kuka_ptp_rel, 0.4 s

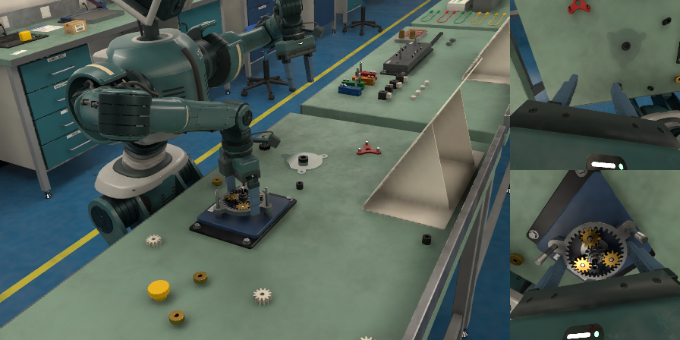R joints 110 34 -115 127 -86 69 29, 333 -107 48, 1 1 -100, 86 -50 1, 107. L joints 149 96 -115 141 -72 104 29, 271 324 190, 19 -7 -98, -35 -94 0, 61. Torso joints 353. Base. Camera 929 -966 669, -48 74 -46, 85 51 -6

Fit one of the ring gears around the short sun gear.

R: PTP_REL {A1 -0.31, A2 -0.12, A3 -0.04, A4 -0.48, A5 0.31, A6 -0.01, A7 -0.42}
R: GRIP(110.0)
